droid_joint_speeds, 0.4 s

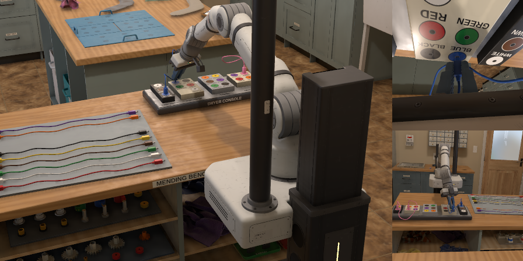R joints 1 62 58 24 30 -39, 890 39 85, 53 20 -82, -35 94 0, 11. Torso joints 544. Base. Camera -1238 728 937, 85 -30 -44, -35 -94 -2

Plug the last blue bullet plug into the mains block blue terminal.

[0.00, 0.07, -0.03, 0.02, -0.03, -0.03, 1.00, 0.000, 0.000, 0.000, 0.000]
